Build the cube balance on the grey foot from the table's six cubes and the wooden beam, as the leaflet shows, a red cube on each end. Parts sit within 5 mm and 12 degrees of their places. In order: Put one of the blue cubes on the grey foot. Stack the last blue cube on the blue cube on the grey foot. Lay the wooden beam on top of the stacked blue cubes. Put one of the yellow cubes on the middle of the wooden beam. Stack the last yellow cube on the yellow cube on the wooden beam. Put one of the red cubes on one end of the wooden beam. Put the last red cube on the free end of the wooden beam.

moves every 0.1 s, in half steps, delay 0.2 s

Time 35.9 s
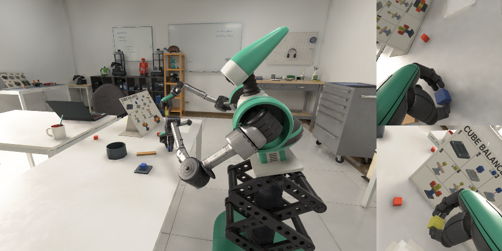C519 R460582586500600500400500494020t516528625i524562626m506563625r490543556l478542551e561564579 L471614503500600499542500409035t515478624i524430625m506427625r490460566l479461560e505593405

Lt500497500i500504500m500504500
Lt500497500i500504500m500504500
Lt500496500i500504500m500504500
Lt500496500i500505500m500504500
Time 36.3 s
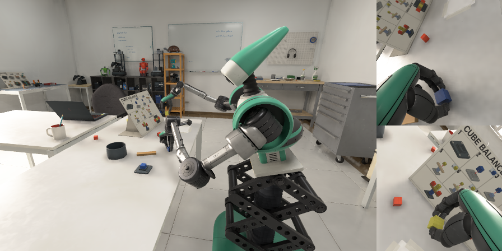C519 R460582586500600500400500494020t516528625i524562626m506563625r490543556l478542551e561564579 L471614503500600499542500409026t515474624i524435625m506433625r490460566l479461560e505593405

Lt500501500i500499500m500504500
Lt500499500i500501500m501500500
Lt500493498i499503499m500501499r500500499l500500499
L500498500t501488497i499506498m500503498r500500497l501500497
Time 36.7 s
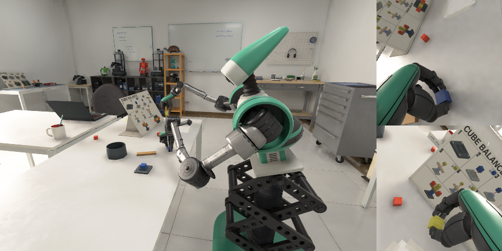C519 R460582586500600500400500494020t516528625i524562626m506563625r490543556l478542551e561564579 L471614503500600499542500409023t515474625i524437626m506436625r490460566l479461560e505593405

L500490500t501488497i499506498m499505498
L499480497r500500497l501500497
L493470484500492500500r500500497l501500497
L484466468501482498500r500500497
